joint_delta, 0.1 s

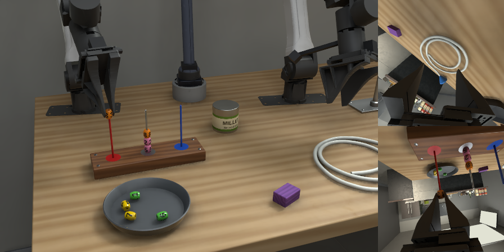R joints 15 -26 138 13 85 -5, 373 -202 932, 76 30 -57, -38 93 -2, 15. L joints -9 -25 131 42 85 35, 323 300 910, 54 -1 -84, -56 74 -37, 75. Camera 1150 -116 1277, -89 9 -45, 10 99 -1

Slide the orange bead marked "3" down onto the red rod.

R500503520476500501496
